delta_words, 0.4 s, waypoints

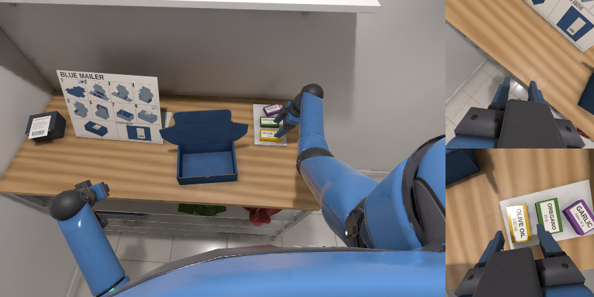R 243 780 580, -35 94 3, 9 0 100, 70. L -426 717 263, -24 85 47, 89 0 45, 40. Base. Camera 861, 0 85 52, 100 0 0

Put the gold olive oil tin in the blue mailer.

R left 16 down 55 near 1 tipright 1 L near 1 tipaway 0 B500500500
